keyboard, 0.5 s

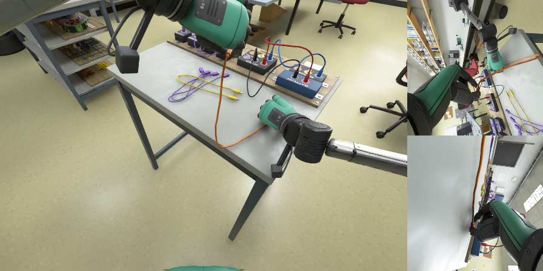R 224 390 401, 53 55 65, -75 -5 66, 3, tips 14 35 123, 16 61 124, 6 44 74, -10 40 65, -21 39 59. L 48 171 354, 24 70 68, -94 -2 35, 0, tips 13 -36 124, 16 -58 127, 6 -45 63, -10 -43 56, -22 -42 51. Base. Head 0 40. Camera 400, 0 77 64, 100 0 0

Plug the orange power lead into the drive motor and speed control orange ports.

R> f1 z13 thumb 0 -14 3 index -2 10 3 middle 0 0 2 ring 0 0 2 little -1 0 2
